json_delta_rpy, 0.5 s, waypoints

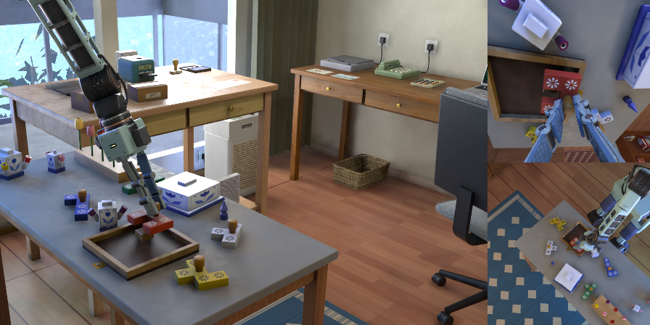R 483 85 78, 26 -33 -91, 78 62 0, 19. Camera 68 -995 602, 48 81 -35, 86 -50 2

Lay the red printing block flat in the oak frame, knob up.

{"arm": {"position": {"x": 0.0, "y": 1.0, "z": -10.5}, "rotation": {"roll": 0.0, "pitch": 0.0, "yaw": 0.1}, "grip": 0.00}}
